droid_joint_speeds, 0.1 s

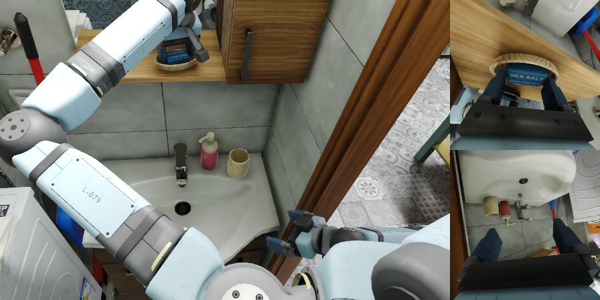R joints 47 8 -88 123 11 -74 52, 326 160 1060, 43 66 -62, -83 56 3, 94. L joints 105 63 -85 94 80 -99 60, 631 496 1357, 29 19 -94, -53 85 1, 67. Torso joints 422. Camera -58 328 1780, 66 1 -75, 10 -99 7

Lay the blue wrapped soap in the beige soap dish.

[0.00, 0.00, 0.00, 0.00, 0.00, 0.00, 0.00, 0.00, 0.07, -0.04, 0.05, -0.06, 0.03, -0.10, -0.04, 0.18, 0.000]
